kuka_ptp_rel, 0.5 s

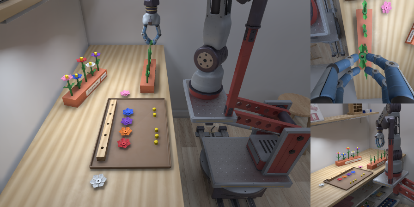R joints 37 -2 127 0 55 -34, 582 -215 229, 0 0 -100, 100 -6 0, 15, tips 18 -15 147, 18 16 146, -18 13 146, -18 -13 146. Torso joints 358. Base. Camera 576 927 658, -1 -80 -60, -100 1 1

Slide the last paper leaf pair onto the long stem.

PTP_REL {A1 -0.83, A2 2.07, A3 -0.26, A4 0.00, A5 -1.81, A6 0.83}
GRIP(12.1)
